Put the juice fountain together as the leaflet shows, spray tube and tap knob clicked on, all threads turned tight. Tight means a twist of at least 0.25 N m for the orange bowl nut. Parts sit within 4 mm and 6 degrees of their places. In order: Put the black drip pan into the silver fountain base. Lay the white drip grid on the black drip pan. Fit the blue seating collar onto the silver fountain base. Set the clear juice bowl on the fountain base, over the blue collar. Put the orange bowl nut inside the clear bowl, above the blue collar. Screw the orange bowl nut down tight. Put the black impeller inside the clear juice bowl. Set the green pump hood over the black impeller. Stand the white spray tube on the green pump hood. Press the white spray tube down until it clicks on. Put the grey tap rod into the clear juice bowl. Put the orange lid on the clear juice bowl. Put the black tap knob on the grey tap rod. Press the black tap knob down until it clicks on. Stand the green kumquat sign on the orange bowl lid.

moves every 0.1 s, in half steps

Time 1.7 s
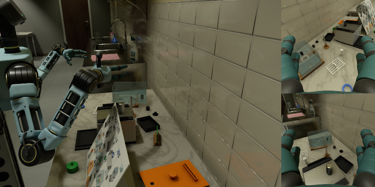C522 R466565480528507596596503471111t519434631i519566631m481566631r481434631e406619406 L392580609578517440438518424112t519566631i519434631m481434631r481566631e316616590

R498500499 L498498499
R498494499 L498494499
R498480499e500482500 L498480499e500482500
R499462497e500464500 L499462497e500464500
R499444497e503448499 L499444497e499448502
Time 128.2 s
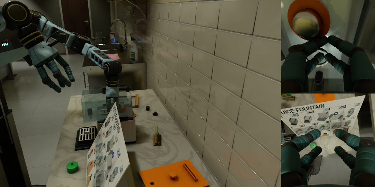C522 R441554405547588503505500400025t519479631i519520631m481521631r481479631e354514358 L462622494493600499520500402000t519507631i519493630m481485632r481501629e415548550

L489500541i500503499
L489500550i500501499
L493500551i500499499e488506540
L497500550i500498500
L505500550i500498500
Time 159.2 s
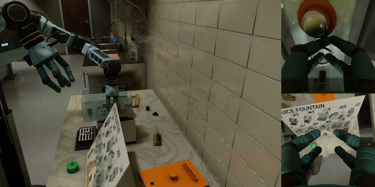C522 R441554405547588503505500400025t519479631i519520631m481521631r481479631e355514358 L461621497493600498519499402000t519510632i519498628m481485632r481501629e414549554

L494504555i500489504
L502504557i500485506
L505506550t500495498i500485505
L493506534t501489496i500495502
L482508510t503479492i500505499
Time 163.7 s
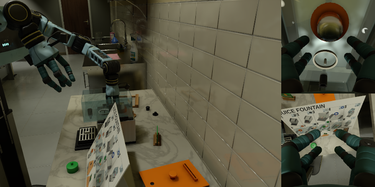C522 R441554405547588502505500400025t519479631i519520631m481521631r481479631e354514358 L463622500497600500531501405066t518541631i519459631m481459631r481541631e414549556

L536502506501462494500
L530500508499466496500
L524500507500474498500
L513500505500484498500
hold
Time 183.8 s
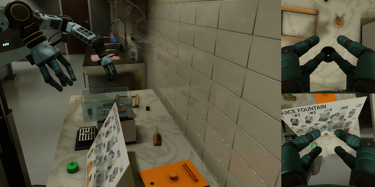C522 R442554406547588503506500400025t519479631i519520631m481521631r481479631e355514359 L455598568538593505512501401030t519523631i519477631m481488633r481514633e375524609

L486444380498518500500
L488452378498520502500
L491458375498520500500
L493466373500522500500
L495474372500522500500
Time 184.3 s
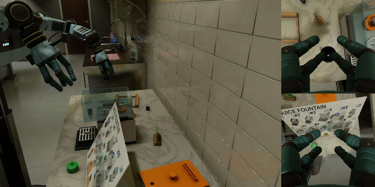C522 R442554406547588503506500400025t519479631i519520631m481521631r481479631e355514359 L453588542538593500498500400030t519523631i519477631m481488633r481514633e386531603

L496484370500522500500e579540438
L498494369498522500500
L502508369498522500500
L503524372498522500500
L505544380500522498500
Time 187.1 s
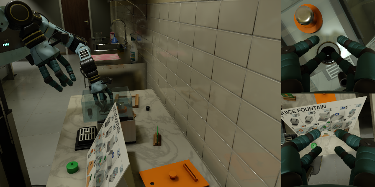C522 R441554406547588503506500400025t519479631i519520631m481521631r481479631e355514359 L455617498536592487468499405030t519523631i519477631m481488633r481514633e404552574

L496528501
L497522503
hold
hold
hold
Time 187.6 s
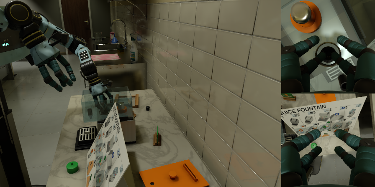C522 R441554406547588503506500400025t519479631i519520631m481521631r481479631e355514359 L455620498536592487468499405030t519523631i519477631m481488632r481514633e404553573

L498506502
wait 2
Lm500507498r500493498
Lm500501500r500501500
Lt500502500i500498500m500498500r500502500
Lt500505500i500495500m500496500r500504500
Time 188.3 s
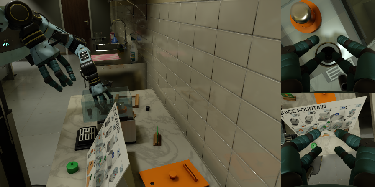C522 R441554406547588503506500400025t519479631i519520631m481521631r481479631e355514359 L455620498536592487468499405031t519523631i519477631m481487633r481515633e404554573

Lt500507500i500492500m500487499r500513499
Lt500503500i500497500m500484498r500517498
Lt500499500i500501500m500489499r500513498
Li500502500m500495499r500504499
hold
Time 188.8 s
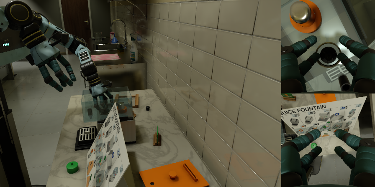C522 R441554406547588503506500400025t519479631i519520631m481521631r481479631e355514359 L455621498536592487468499405038t519527631i519473631m481476631r481527631e404554573

Lm500496500r500501500
Lm500496500
Lm500496500
hold
Lm500495501
R497502505t500494500i500507500m500507500r500493500 L498496502
R496516509500498500500t500482500i500519500m500518500r500482500 L498482502r500500501
R493536514500496500500 L498464502
R487564525500492500500 L496436501m500501500r500499500
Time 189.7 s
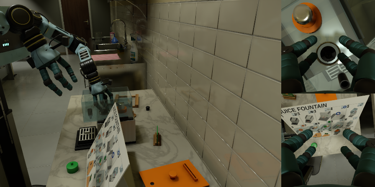C522 R441557407546588503507500400056t519463631i519536631m481535631r481465631e355515359 L455617498536592487468499405037t519527631i519473631m481471631r481527631e404553574

R482590532498488502500m500506500r500494500 L494410501
R480610539498486502500i500502500 L493386504500500498500
R478620542498482502500 L492372510m500502500
R477624546500480502500 L493366524499498496500
R475624546500478502500 L495370542
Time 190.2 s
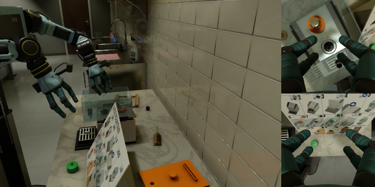C522 R438581415544589508519499402061t519461631i519539631m481539631r481461631e357520359 L454593500538592487469499405037t519527631i519473631m481473631r481526631e406545578

R475626544500478502500 L497386570499498496500
R475626544498478502500e534534513 L502406596499498496500
R475626544498476502500 L506420613499498494500
R477626546498476502500 L511424618499498494500
R477626544500478502500 L512416610499498494500
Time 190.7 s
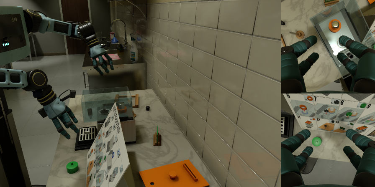C522 R433608425540590514535499406061t519461631i519539631m481539631r481461631e364528362 L455574520541590486470499405037t519527631i519473631m481474631r481526631e398534593

R477626544500478502500 L509404600501496494500
R476626542500480502500 L505398591501498494500
R476626542498480502500 L502402584499498496500
R478620540498482502500 L499424570499498496500
R480612539498484502500e534556546 L496448556
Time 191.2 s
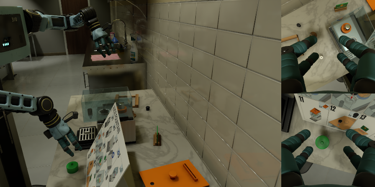C522 R429632433536591519547500412061t519461631i519539631m481539631r481461631e372541369 L456557536545588486471499404037t519527631i519473631m481474631r481526631e386523604

R484590530500488500500 L497474535
R488564521500492500500 L498488517
R492536512
hold
hold
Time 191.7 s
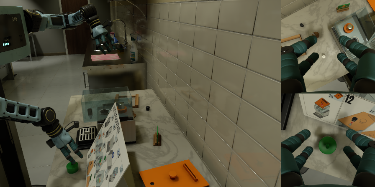C522 R427645438535591521552500415061t519461631i519539631m481539631r481461631e375548375 L456553541545588486472500404037t519527631i519473631m481474631r481526631e383521606

R498500500
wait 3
L498498498
L497498497
hold
hold
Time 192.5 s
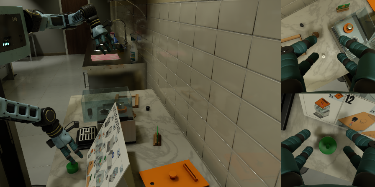C522 R427645438535591521552500415061t519461631i519539631m481539631r481461631e375548375 L456553540545588486472500404037t519527631i519473631m481474631r481526631e384521606

hold
R498516498
R498532498
R498548498
R498552498
R496550501
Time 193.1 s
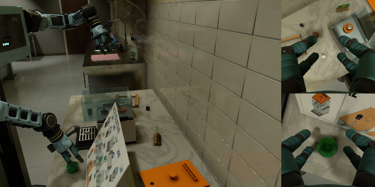C522 R427652438535591521552500415061t519461631i519539631m481539631r481461631e375551378 L456553540545588486472500404037t519527631i519473631m481474631r481526631e384521606

R498542498
R498528500
hold
hold
R498500498
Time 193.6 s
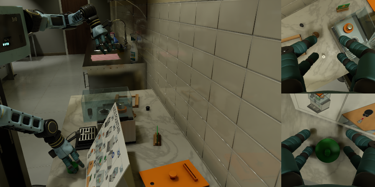C522 R427658438535591521552500415061t519461631i519539631m481539631r481461631e376554381 L456553540545588486472500404037t519527631i519473631m481474631r481526631e384521606

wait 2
Rm500484500r500516500
Rm500486501r500514501
Rm500486500r500514500
Rm500486500r500514500
Rm500485499r500516499
hold
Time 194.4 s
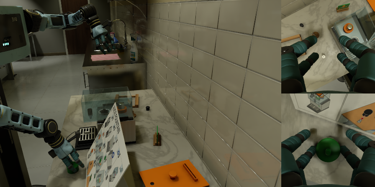C522 R427657438535591521552500415061t519461631i519539631m481530633r481470634e375554381 L456553540545588486472500404037t519527631i519473631m481474631r481526631e384521606

hold
Rr500514497
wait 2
R498482500 L494498518500498500500
R496460501 L490498539500494500500
R497424503 L483498573500488500500
R497398505500498500500e499444459 L475498602500480500500
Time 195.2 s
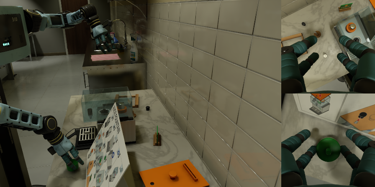C522 R427652438535591521552500414061t519461631i519539631m481531634r481470634e375552378 L455553546545588488475500403037t519527631i519473631m481474631r481526631e378519608

R502376510500496500500 L471496621500474500500
R508366517500494500500 L471496629502472500500
R518364525 L471496629502472502500
R526366533502494502500 L473498622502474502500
R534370544500494500500 L478498599502480500500
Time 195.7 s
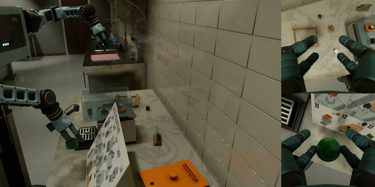C522 R429625441535591522554500416061t519461631i519539631m481531634r481470634e376539371 L450553572547588496493500400037t519527631i519473631m481474631r481526631e357508612

R540374555500492500500e543454511 L483498573500486500500
R547380564500492500500e555460525 L488496541
R550388571e563462535
R552398581500494500500 L497498505
R552406591500492500500
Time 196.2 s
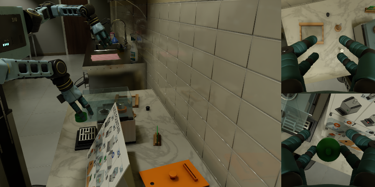C522 R439601455533591523558500419061t519461631i519539631m481531634r481470634e387531376 L448553582547588499499500400037t519527631i519473631m481474631r481526631e351505611

R552414599500492500500
R550424608502492500500
R548440617502494500500
R543458624502494500500
R535488625502494500500
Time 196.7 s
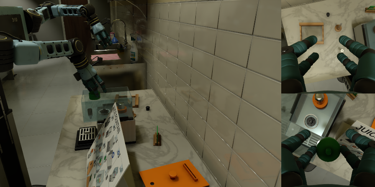C522 R450586478531592525562500422061t519461631i519539631m481531634r481470634e402527394 L448553582547588499499500400037t519527631i519473631m481474631r481526631e351505611

R529520623502494498500
R519562606502494498500
R508594584
R502608555502496498500
R497608531 L497498497
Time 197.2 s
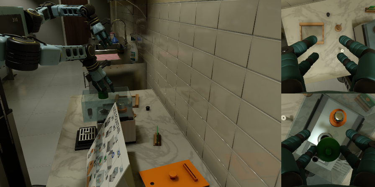C522 R455598499530592526565500424061t519461631i519539631m481531634r481470634e407534415 L448553582547588499499500400037t519527631i519473631m481474631r481526631e351505611

R497590513
R497568503500498498500
R495542497
hold
hold
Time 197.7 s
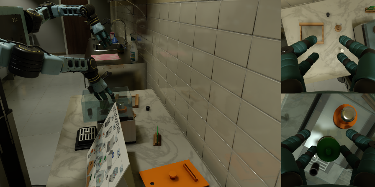C522 R455611501530591527566500425061t519461631i519539631m481531634r481470634e406540420 L448553582547588499499500400037t519527631i519473631m481474631r481526631e351505611

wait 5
L497498497
hold
hold
R496510499
R494520499
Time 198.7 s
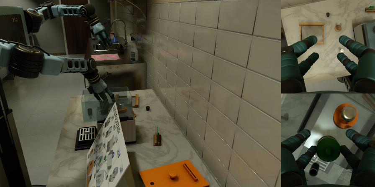C522 R454612501530591527566500425061t519461631i519539631m481531634r481470634e406540420 L448553582547588499499500400037t519527631i519473631m481474631r481526631e351505611

R494528499
R495530497
R497528497
R497524497
R498514498
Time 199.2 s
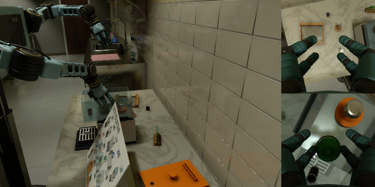C522 R454618501530591527566500425061t519461631i519539631m481531634r481470634e405543421 L448553582547588499499500400037t519527631i519473631m481474631r481526631e351505611

hold
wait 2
Rm500489498r500510498
Rm500496500r500504500
Rt500499500i500501500m500501500r500499500
Rt500496500i500504500m500504500r500497500
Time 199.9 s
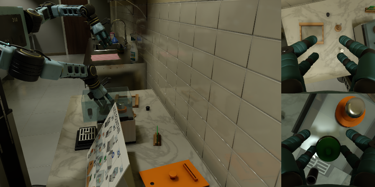C522 R454619501530591527566500425062t519461631i519539631m481532634r481469634e404544422 L448553582547588499499500400037t519527631i519473631m481474631r481526631e351505611

Rt500494500i500506500m500505499r500495499
Rt500494500i500506500m500516497r500483497
Rt500499500i500501500m500511498r500488498
Rt500502500m500506498r500493498
Ri500498500r500500499
Rm500499499
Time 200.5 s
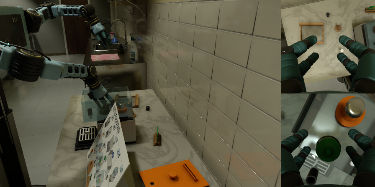C522 R454619501530591527566500425069t519458631i519543631m481543631r481457631e404544422 L448553582547588499499500400037t519527631i519473631m481474631r481526631e351505611

Rm500499500
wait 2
R498482498 L494516491t500497499i500504499m500504499r500497499
R497464497 L493536485502502502500t500493498i500510498m500510498r500491498
R497440497502502502500 L490568473502506502500t500499500i500501500m500501500r500499500
R498424492502504500500 L490594465500510502500
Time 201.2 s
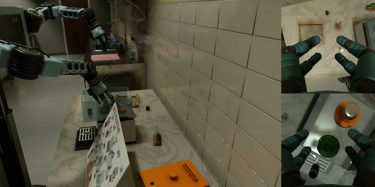C522 R454613501530591527566500425068t519458631i519543631m481543631r481457631e405542420 L447560579546589499497501400029t519523631i519478630m481478630r481522630e352505611

R497404484500508500500 L487614458501512504500
R494390473500512500500 L484624456501514504500
R489380457500516498500 L484628452501514504500
R485382440502520498500 L484630452501516504500
R481388422502522498500 L484630452501516506500
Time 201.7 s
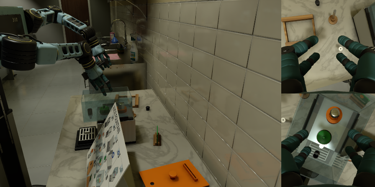C522 R453593495534591525559500419068t519458631i519543631m481543631r481457631e407532410 L445584571543590496488501401034t519525631i519475631m481476631r481524631e360510612

R478400409502522498500 L484630452501518506500
R475414395500524498500 L484628452501518506500
R475426387500524498500 L484628454501516504500
R476436378500526498500 L484630454501516504500
R479446374502526498500e442466404 L484630454501514504500e552574476
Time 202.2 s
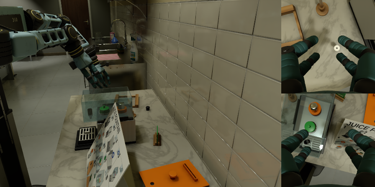C522 R448573471540589519543500410068t519458631i519543631m481543631r481457631e400523391 L443615561538592491475501403034t519525631i519475631m481475631r481525631e371523610

R480454369502526500500 L484624456501514504500e551574471
R483460366500526500500 L487614458501512504500e546570467
R485466364500526500500 L488592466
R489470363500526500500 L491566475500506502500
R491470363500526500500 L493538485
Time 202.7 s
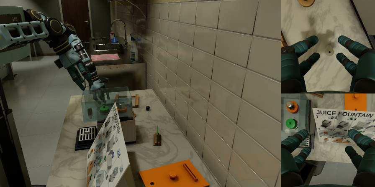C522 R446566444544589512526501403068t519458631i519543631m481543631r481457631e384518372 L441635554535593488468500405034t519525631i519475631m481475631r481525631e379536604

R493470362500526500500
R493470362500524500500 L497504497
R491468365500522500500
R487462374498520498500
R481458385498516498500
